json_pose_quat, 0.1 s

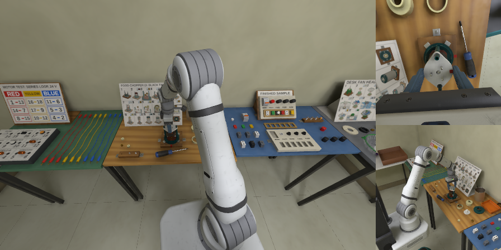R 578 118 128, 0 0 -100, -98 18 0, 62. Base. Camera 3 133 710, 69 -15 -71, -21 -98 0
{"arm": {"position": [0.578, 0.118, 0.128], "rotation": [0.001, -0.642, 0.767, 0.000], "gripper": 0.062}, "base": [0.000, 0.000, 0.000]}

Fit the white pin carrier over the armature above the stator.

{"arm": {"position": [0.577, 0.118, 0.123], "rotation": [0.002, -0.642, 0.767, -0.001], "gripper": 0.052}}
